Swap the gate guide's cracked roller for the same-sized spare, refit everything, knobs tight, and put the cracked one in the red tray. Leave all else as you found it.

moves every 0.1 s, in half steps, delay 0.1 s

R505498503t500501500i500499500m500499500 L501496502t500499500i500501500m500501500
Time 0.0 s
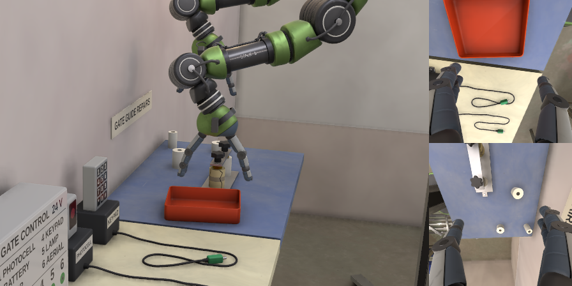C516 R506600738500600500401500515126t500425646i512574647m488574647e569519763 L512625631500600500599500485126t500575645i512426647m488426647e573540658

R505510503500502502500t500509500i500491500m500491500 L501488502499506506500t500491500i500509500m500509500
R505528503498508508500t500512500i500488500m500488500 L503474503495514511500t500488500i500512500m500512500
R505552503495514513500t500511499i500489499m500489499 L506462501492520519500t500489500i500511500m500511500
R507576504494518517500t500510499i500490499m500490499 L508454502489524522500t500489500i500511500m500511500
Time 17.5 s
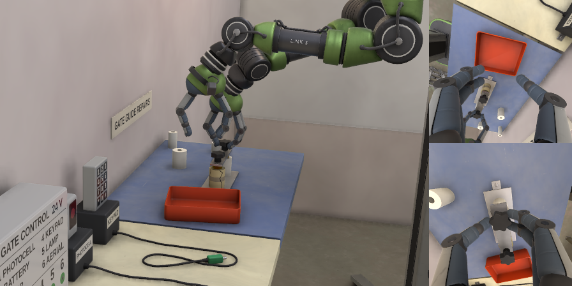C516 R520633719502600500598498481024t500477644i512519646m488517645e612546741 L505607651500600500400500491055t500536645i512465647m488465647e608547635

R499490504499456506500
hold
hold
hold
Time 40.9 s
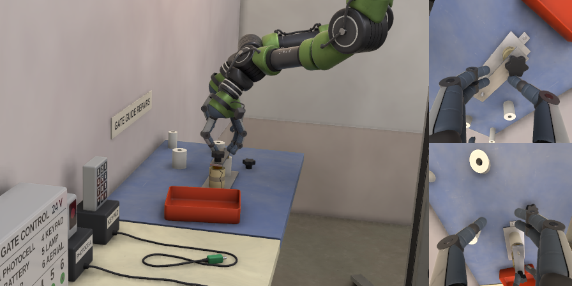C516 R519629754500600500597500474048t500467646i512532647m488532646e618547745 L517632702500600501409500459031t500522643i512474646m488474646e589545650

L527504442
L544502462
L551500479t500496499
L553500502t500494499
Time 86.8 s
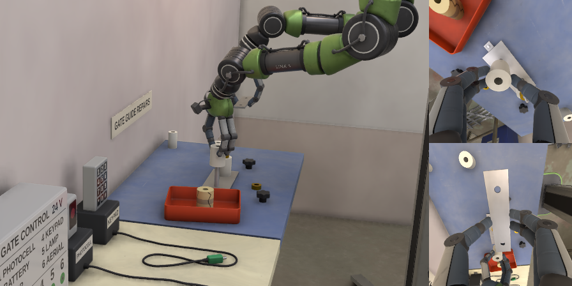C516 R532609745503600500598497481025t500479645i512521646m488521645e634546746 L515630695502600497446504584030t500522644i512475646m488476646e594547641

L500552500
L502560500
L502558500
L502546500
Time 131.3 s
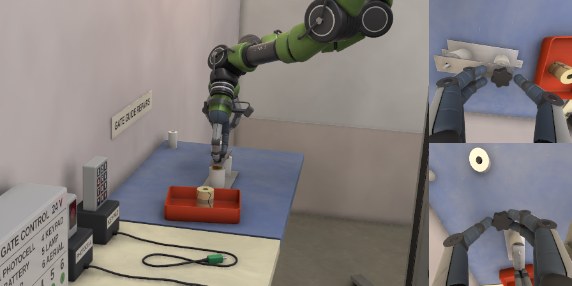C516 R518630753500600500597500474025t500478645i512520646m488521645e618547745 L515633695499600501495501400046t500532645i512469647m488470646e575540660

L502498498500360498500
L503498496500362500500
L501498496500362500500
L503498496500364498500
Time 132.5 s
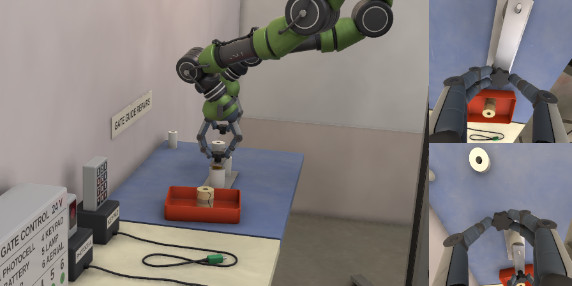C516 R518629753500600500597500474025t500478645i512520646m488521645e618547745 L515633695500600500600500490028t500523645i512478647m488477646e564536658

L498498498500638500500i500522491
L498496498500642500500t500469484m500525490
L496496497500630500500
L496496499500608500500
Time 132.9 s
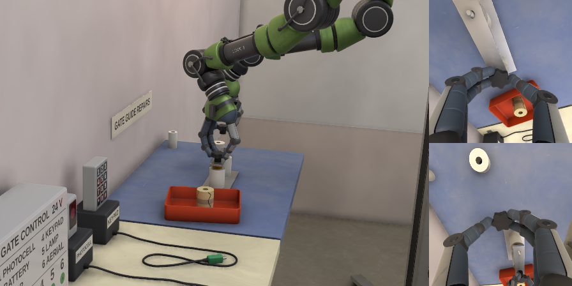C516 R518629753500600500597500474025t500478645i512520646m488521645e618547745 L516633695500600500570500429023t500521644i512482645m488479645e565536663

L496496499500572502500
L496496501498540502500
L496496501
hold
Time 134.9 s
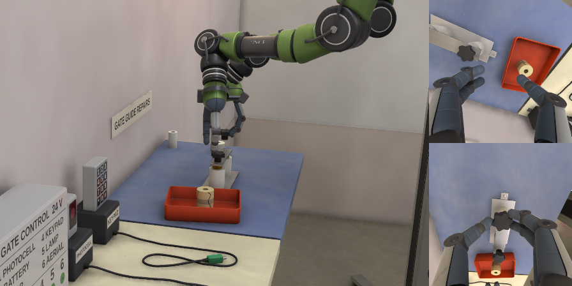C516 R519627726500600501600500502025t500479644i512520646m488522646e618547744 L510621673500600500509500400055t500537645i512465646m488465647e580544649

R502510466498490502500t500521491i500484494m500481493 L477494375500526502500
R503512484 L480496382500524502500
L481496395498522502500
R502502498 L487496420498516502500
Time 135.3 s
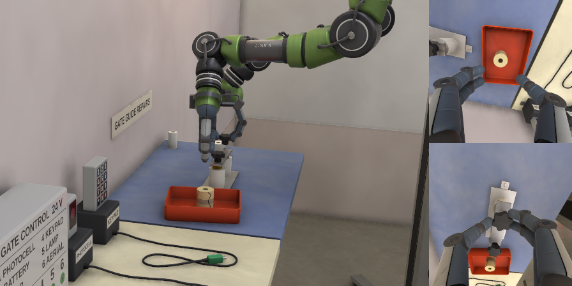C516 R519628720500600500600500508025t500479644i512520646m488522646e617547743 L506620653500600501494501400055t500537645i512465646m488465647e586546642

R500498500500500500500 L492496446498512502500
R502498500 L495498471
hold
hold
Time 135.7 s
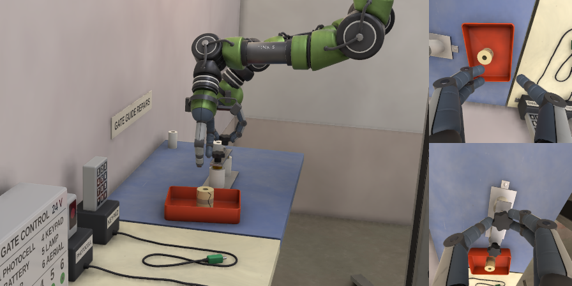C516 R519628720500600500600500508025t500479644i512520646m488522646e616547743 L504620643500600500488500401055t500537645i512465646m488465647e589546640

L502498500
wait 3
R500506500
R500514502
R500520502
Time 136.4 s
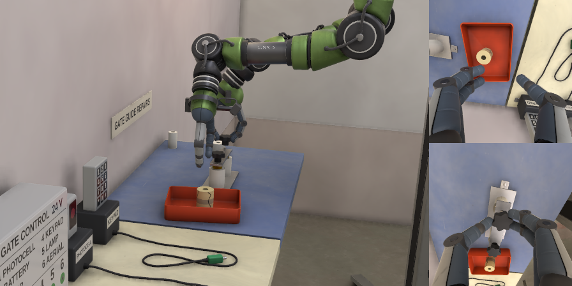C516 R519628720500600500600500508025t500479644i512520646m488522646e616547743 L504620643500600500488500401055t500537645i512465646m488465647e589546640

R502522502
hold
hold
Rt500522491i500482494m500479492
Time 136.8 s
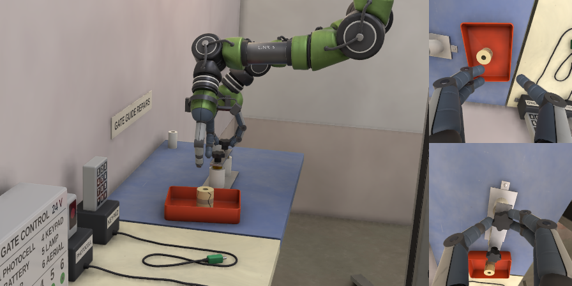C516 R519632720500600500600500508025t500479644i512521646m488522646e615547743 L504620643500600500488500401055t500537645i512465646m488465647e589546640

Rt500525489i500480493m500477491
Rt500528486i500477491m500474489
Rt500530485i500476490m500473488
R502504500500518500500
R502504500500548500500
R502504500500578500500
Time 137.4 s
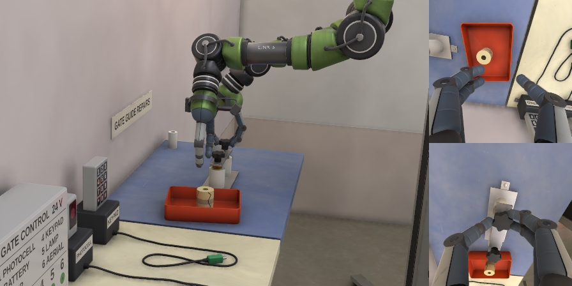C516 R519632720500600500600500506024t500480644i512520646m488522646e615547743 L504620643500600500488500401055t500537645i512465646m488465647e589546640

R502502500500604500500
R502502500502624500500
R502502500502638500500
R502502498502644502500t500527487i500479492m500476490
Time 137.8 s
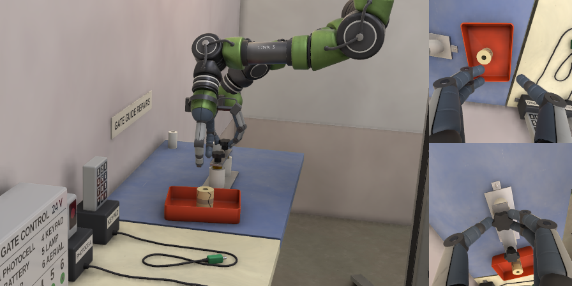C516 R519632720501600499591499458024t500479644i512520645m488521646e611546741 L504620643500600500488500401055t500537645i512465646m488465647e589546640

R509500496504614503500t500513496i500490497m500489497
R522498490504570501500t500499500i500500501m500500501
R536498482502530500500t500499500i500502500m500502500
R548500474t500499499i500504500m500504500
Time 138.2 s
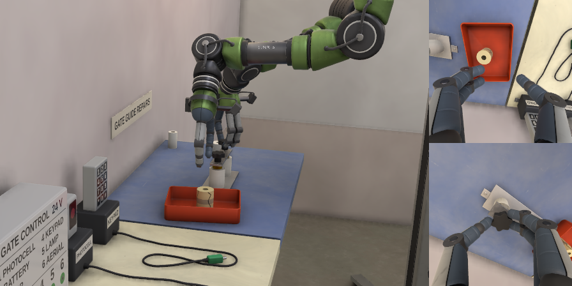C516 R520632720500600500545500411027t500477645i512520646m488521646e602544736 L504620643500600500488500401055t500537645i512465646m488465647e589546640

R549500465t500501499i500505500m500505500
R541500455i500504500
R518500446t500509498
R495500442t500512498
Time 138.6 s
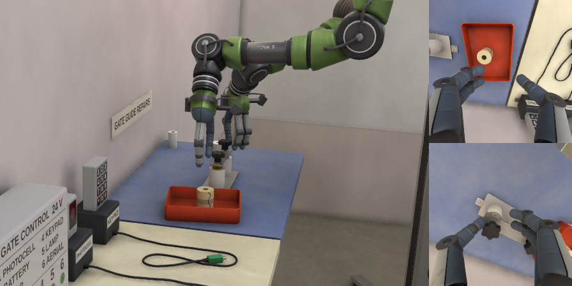C516 R527632716500600501541501409043t500465646i512524646m488525646e606545737 L504620644500600500488500401055t500537645i512465646m488465647e589546640

R469498449t500510498
R450498462t500506499
R447500488t500501500
R453500511t500498501
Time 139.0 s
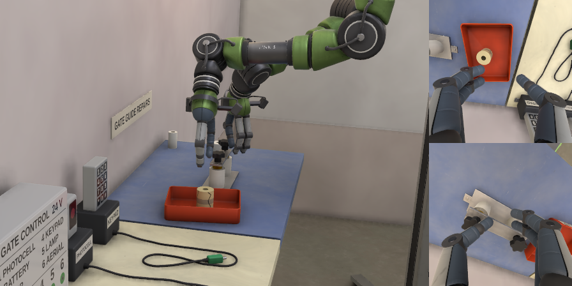C516 R525632708500600500541501409029t500480643i512525646m488526646e601544732 L505620643500600500488500401055t500537645i512465646m488465647e589546640

R465498532t500495501i500501500
R482498543t500493502i500502500m500501500
R501500549t500491502
R519500550t500491502
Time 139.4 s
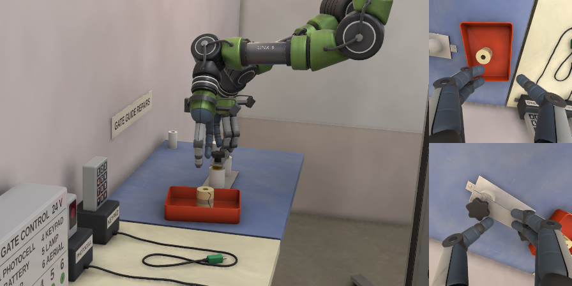C516 R517632710500600500542500409030t500479643i512526646m488526646e596542731 L504620643500600500488500401055t500537645i512465646m488465647e589546640

R535502541t500492501
R551504530t500495501
R553502508t500499500
R553500488t500502500
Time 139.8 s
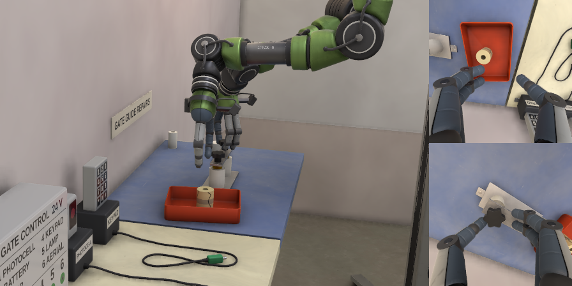C516 R520632717500600500542500409043t500467645i512527646m488527646e601544735 L504620643500600500488500401055t500537645i512465646m488465647e589546640

R541500469t500505499
R527500456t500507499
R506500448t500509499
R484498446t500511499
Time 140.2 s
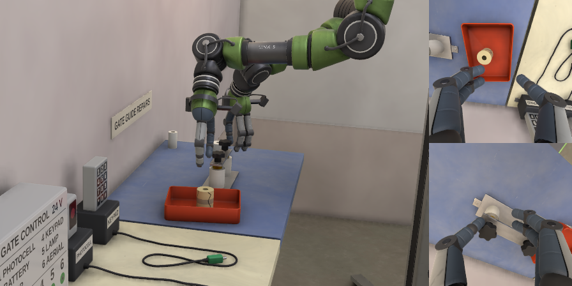C516 R528632715500600501541501409046t500464646i512527646m488527646e606545736 L505619644500600500488500401055t500537645i512465646m488465647e589546640

R460496454t500513498
R438496464t500510499
R436498492
R452502519t500497501
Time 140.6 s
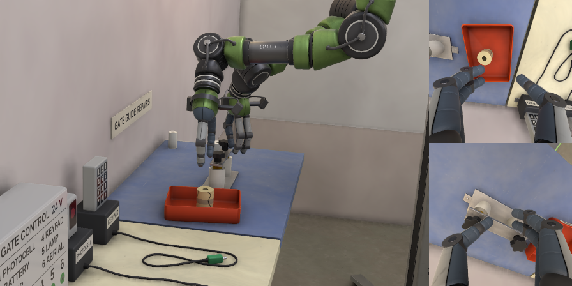C516 R525632708499600500540501409031t500479643i512527646m488527646e600543732 L505619643500600500488500401055t500537645i512465646m488465647e589546640

R470500539t500495501
R491500549t500494501
R511498549t500494501m500501500
R528500544t500493501
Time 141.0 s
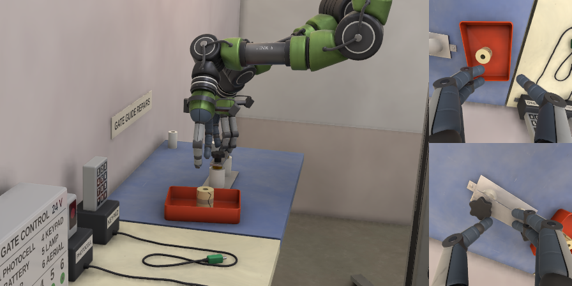C516 R517632712500600500542500409032t500477644i512527646m488527646e596542732 L504620643500600500488500401055t500537645i512465646m488465647e589546640

R545502533t500494501
R556502517
R554500496
R547500476t500504500
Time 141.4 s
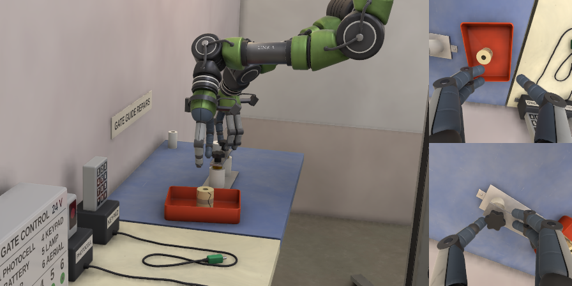C516 R521632718500600500542500409044t500467646i512527646m488528646e602544736 L504620643500600500488500401055t500537645i512465646m488465647e589546640

R534500462t500506499
R516500450t500508499
R494500446t500510498
R469498447t500511498
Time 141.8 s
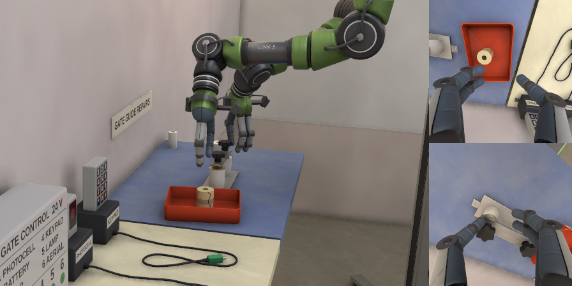C516 R528632714500600501541501409045t500465646i512527646m488528646e606545736 L505619644500600500488500401055t500537645i512465646m488465647e589546640

R449496460t500510499
R435496479
R447502510t500497501
R460502529t500494501
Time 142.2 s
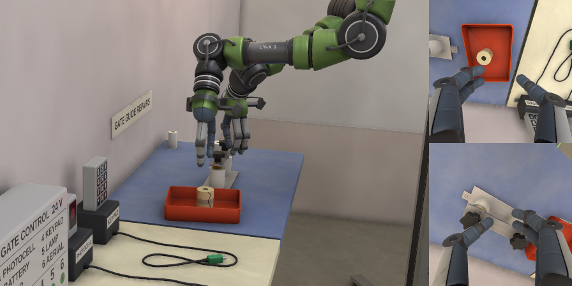C516 R523632708500600501541501409031t500480643i512527646m488528646e599543731 L505620643500600500488500401055t500537645i512465646m488465647e589546640

R482500543t500493502
R500498551t500492502
R514498554t500492502
R520500553t500497502i500500501m500500501
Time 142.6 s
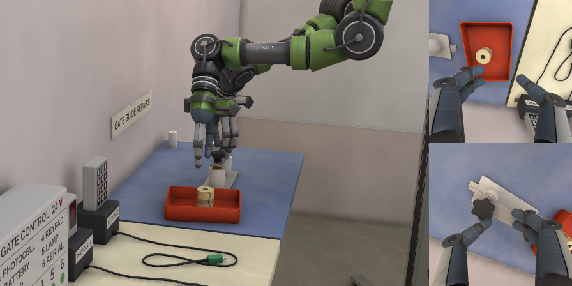C516 R517632712500600500542500409034t500476645i512527646m488528646e596542732 L504620643500600500488500401055t500537645i512465646m488465647e589546640

R521500541t500499501i500491501m500491501
R510500522500502500500t500505499i500498500m500497500
Rt500519494i500488497m500488497
Rt500531487i500480492m500480492
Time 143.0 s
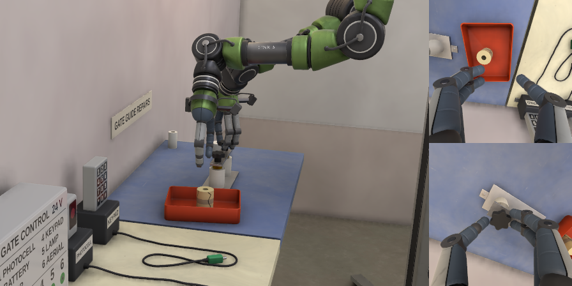C516 R520632720500600500541500409034t500472646i512523647m488523647e600544735 L504620643500600500488500401055t500537645i512465646m488465647e589546640

Rt500533484i500474490m500475490
Rt500530484i500475490
R502496498t500530485i500475490m500475490
hold
hold
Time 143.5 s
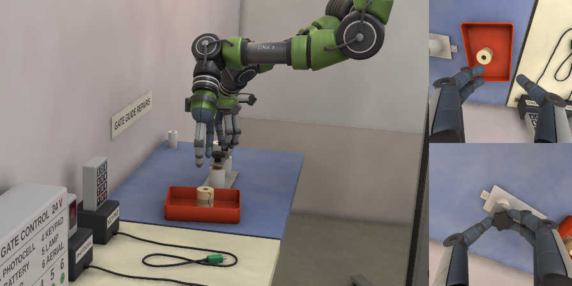C516 R520633720500600500541500409025t500479644i512521646m488521646e600544735 L504620643500600500488500401055t500537645i512465646m488465647e589546640

R502496498500526500500
R502496498500554500500
R503498496500590500500
R501498496502614500500
R501496496502630500500
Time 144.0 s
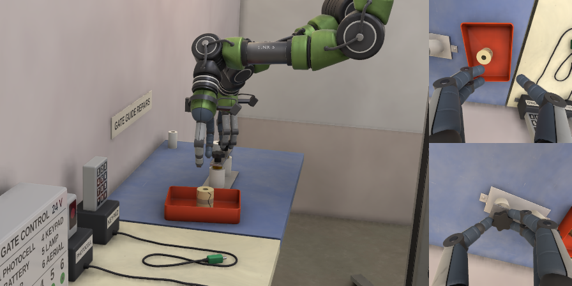C516 R520633720500600499519499402025t500479644i512521646m488521646e596542734 L504620643500600500488500401055t500537645i512465646m488465647e589546640

R501496496502636500500
R500496498500638500500
R500498498500638500500
R498498498500638498500
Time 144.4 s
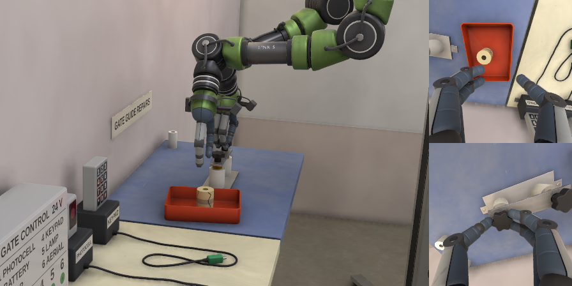C516 R520633720500600500448500415025t500479644i512521646m488521646e584537731 L504620643500600500488500401055t500537645i512465646m488465647e589546640

R498496498500638498500
R498496498500638498500
R498498498500638500500
R496498499500638500500
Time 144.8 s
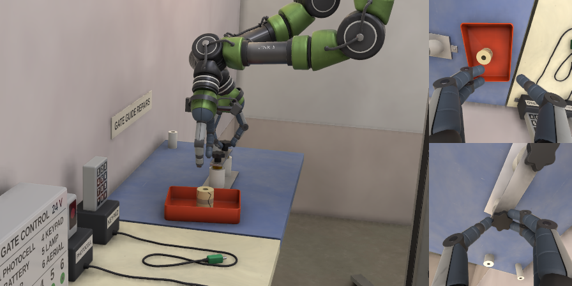C516 R520633720500600500403500475025t500479644i512520646m488521645e576534733 L504620643500600500488500401055t500537645i512465646m488465647e589546640

R496498499498638500500
R496498499498638500500
R496498499498638500500
R498498502500638500500
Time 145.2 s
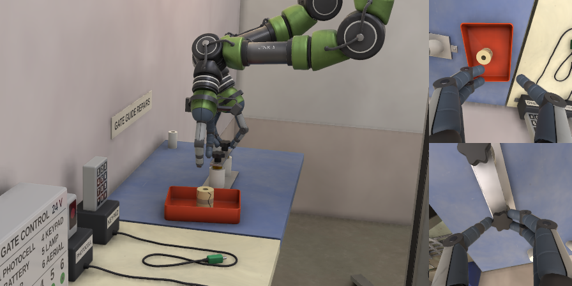C516 R520633719500600500413500549025t500479644i512520645m488520645e581537739 L504620643500600500488500401055t500537645i512465646m488465647e589546640

R498498502500640502500
R498498502500640502500
R498498502498640502500
R497498504498638502500
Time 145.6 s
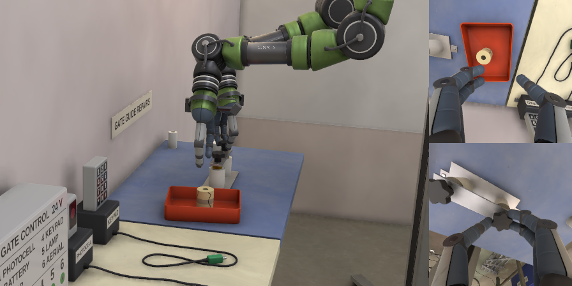C516 R520633719500600501472499596025t500479644i512520645m488521646e594543742 L504620643500600500488500401055t500537645i512465646m488465647e589546640

R499498504498638502500
R499498504500636502500
R499498504500634502500
R500498502499620504500
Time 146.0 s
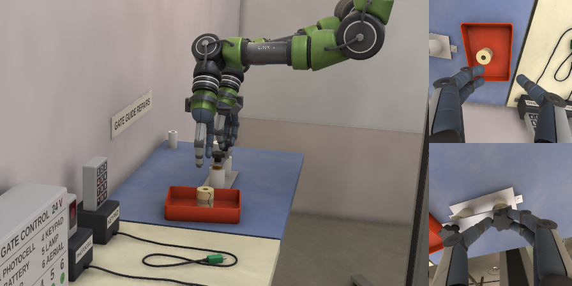C516 R520633719501600501547499588025t500479644i512520645m488521646e607546743 L504620643500600500488500401055t500537645i512465646m488465647e589546640

R502498502499600504500
R500496502499566504500
hold
R502496502500514502500
